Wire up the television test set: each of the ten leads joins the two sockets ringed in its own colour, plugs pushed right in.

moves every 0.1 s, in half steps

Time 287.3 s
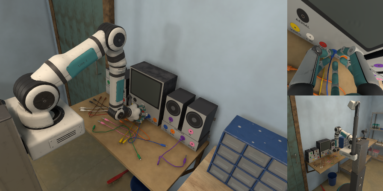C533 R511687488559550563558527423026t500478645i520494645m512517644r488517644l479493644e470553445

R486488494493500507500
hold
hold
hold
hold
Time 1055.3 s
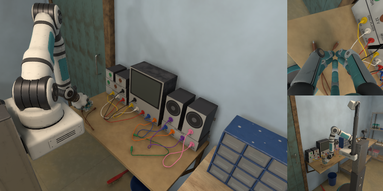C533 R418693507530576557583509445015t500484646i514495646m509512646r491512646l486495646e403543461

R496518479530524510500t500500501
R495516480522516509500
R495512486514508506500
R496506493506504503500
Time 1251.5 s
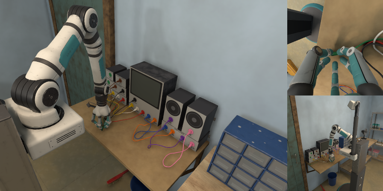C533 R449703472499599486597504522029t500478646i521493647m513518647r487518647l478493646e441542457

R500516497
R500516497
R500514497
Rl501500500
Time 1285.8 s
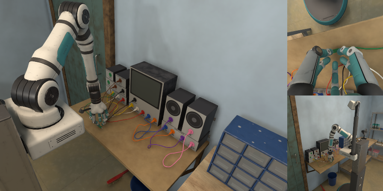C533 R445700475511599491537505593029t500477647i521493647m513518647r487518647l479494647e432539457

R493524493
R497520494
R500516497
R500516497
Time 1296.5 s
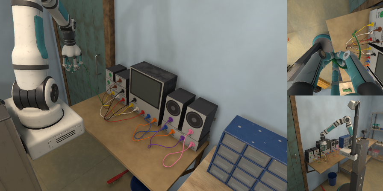C533 R407622505500600500594500465005t500489645i508497644m504507644r493510646l480493645e413507418

R571466534t503514491
R570468532501500499500t503514491
R566472531t503514491
R555478525503500500500t503514491
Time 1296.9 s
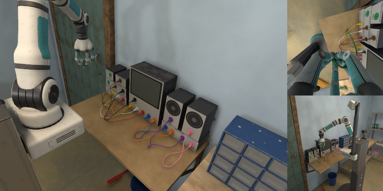C533 R423616513500600500594500465005t500489645i508497644m504507644r493510646l480493645e417509421

R541482519t503514491
R524488510501500499500t503514491
R511494503t503514491
Rt503514491
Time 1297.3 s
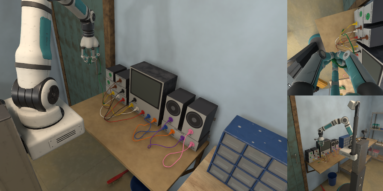C533 R429614517500600501594500465005t500489645i508497644m504507644r493510646l480493645e419509423

R501498496501500499500t503514491
Rt503514491
Rt503514491r507479485
Rt503514491
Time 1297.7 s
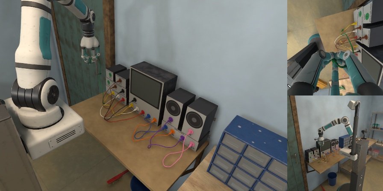C533 R429614517501600502594500465005t500489645i508497644m504507644r493510646l480493645e419509423

Rt503514491
Rt503514491
Rt503514491r507479486
R499496496t503514491
Rt503514491
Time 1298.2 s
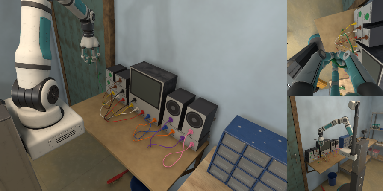C533 R429613517501600502594500465005t500489645i508497644m504507644r493510645l480493645e419509423

Rt503514491
Rt503514491
Rt503514491
Rt503514491
Rt503514491
R503498497t503514491
R508496503t503514491
R517494509t503514491
R522494512501500501500t503514491
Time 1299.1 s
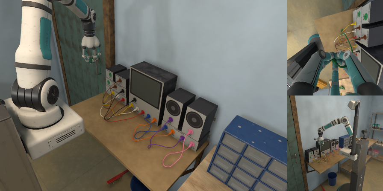C533 R431613518501600502594500465005t500489645i508497644m504507644r493510645l480493645e419510424

R527492516t503514491
R527488519501502499500t503514491
R525486517501504499500t503514491
R522482515503504500500t503514491
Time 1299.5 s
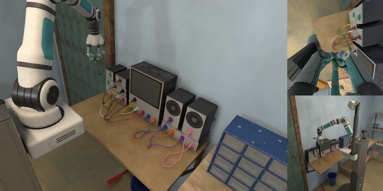C533 R437611523501600502593500464005t500489645i508497644m504507644r493510645l480493645e421511427

R521476513504504499500t503514491
R515470510t503514491
R511466506504502499500t503514491
R506464503504504499500t503514491
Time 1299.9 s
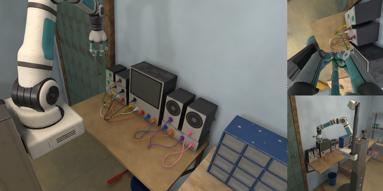C533 R440605526502600505592500462005t500489645i508497644m504507644r493510645l480493645e422511427

R501460499504502499500t503514491
R499462496504500499500t503514491
R499462496t503514491
R497468497503502500500t503514491
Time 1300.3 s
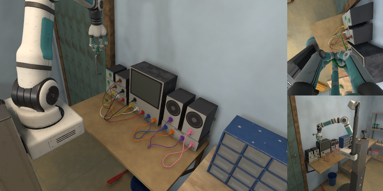C533 R440597526502600508592501461005t500489645i508497644m504507644r493510645l480493645e421510424

R497474497503500500500t503514491
R499482496503500500500t503514491
R499488496t503514491
Rt503514491
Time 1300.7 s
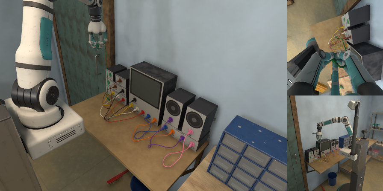C533 R440594526502600509592502460005t500489645i508497644m504507644r493510645l480493645e421509422

Rt503514491
Rt503514491
Rt503514491
Rt503514491
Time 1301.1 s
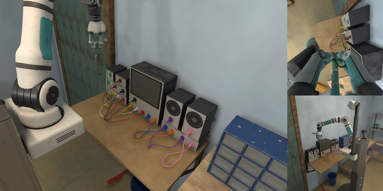C533 R440594527502600509592502460005t500489645i508497644m504507644r493510645l480493645e421509422

Rt503514491
Rt503514491
Rt503514491
Rt503514491
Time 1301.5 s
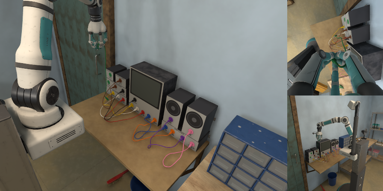C533 R440594527502600509592502460005t500489645i508497644m504507644r493510645l480493645e421509422

Rt503514491
Rt503514491
Rt503514491
Rt503514491
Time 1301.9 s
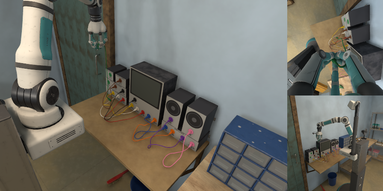C533 R440594527502600509592502460005t500489645i508497644m504507644r493510645l480493645e421509422

Rt503514491
Rt503514491
Rt503514491
Rt503514491
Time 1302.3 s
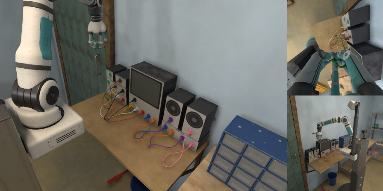C533 R440594527502600509592502460005t500489645i508497644m504507644r493510645l480493645e421509422

Rt503514491l512507494
Rt503514491r507480487
Rt503514491
Rt503514491l512507493
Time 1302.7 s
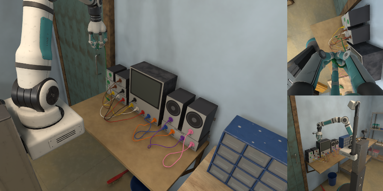C533 R440594527502600509592502460005t500489645i508497644m504507644r493510646l480493646e421509422

Rt503514491
Rt503514491
Rt503514491
Rt503514491
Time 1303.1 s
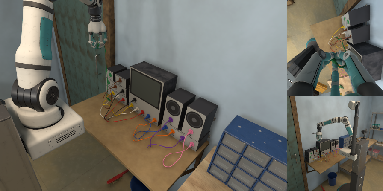C533 R440594527502600509592502460005t500489645i508497644m504507644r493510646l480493646e421509422

Rt503514491
Rt503514491
Rt503514491
Rt503514491
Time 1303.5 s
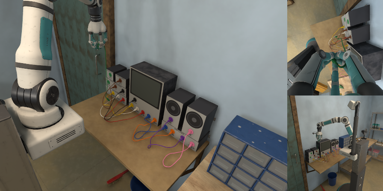C533 R440594527502600509592502460005t500489645i508497644m504507644r493510646l480493646e421509422

Rt503514491
R499496496t503514491
R497494497t503514491
R492492500t503514491
R482488504503500500500t503514491
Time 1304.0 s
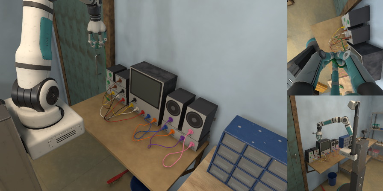C533 R439593527502600509592502460005t500489645i508497644m504507644r493510646l480493646e421509422

R472482511504498501500t503514491
R464480518504500501500t503514491
R461484526503500500500t503514491
R461490532503500500500t503514491
